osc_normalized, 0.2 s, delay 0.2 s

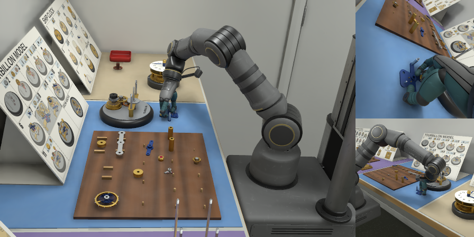R 350 -242 849, -10 7 -99, 53 85 0, 14, tips 14 21 90, 14 59 91, 6 37 55. Base. Camera 426 936 1477, -8 -88 -47, -100 6 6

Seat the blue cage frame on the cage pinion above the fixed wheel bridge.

[0.005, 0.003, 0.038, 0.000, 0.000, 0.000, 1.00, 0.000, 0.000, 0.000, 0.000, 0.000, 0.000, 0.000, 0.000, 0.000, 0.000, 0.000, 0.000]
